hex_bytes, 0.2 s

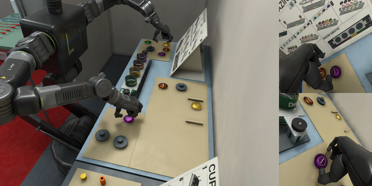R -48 633 594, 0 100 1, 96 0 28, 35, tips 15 13 111, 15 81 112, 6 44 75, -10 40 66, -21 39 59. L 142 565 1150, 0 100 0, -99 0 16, 35, tips 15 -13 111, 15 -81 112, 6 -44 74, -10 -40 66, -22 -39 60. Base. Camera 660, 0 65 76, 100 0 0

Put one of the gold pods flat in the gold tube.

800800800800800800A2D8008008008008008008008008008008008008008008006847C48827F97FC833A20800800800800800800800800800800800800800800800800800800
